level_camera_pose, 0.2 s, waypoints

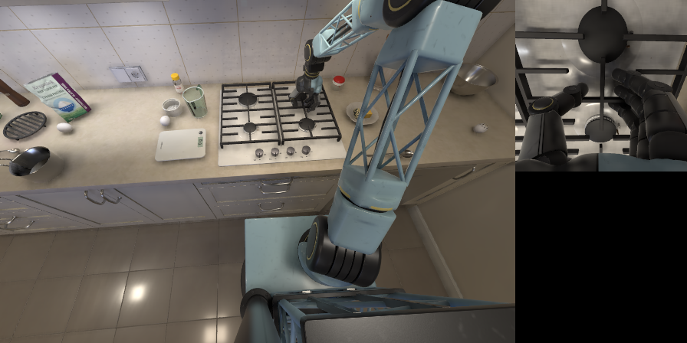R 229 675 768, 1 99 11, 100 -2 4, 45, tips 0 -35 176, 30 26 179, 0 34 178, -30 25 178. Base. Camera 712, 0 87 49, 100 0 0
R557669442501599511600498504045t500500500i500500500m500500500r500500500 B500500500

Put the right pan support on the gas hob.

R557662442501599510600498504036t500504500i500501499m500495500r500500499
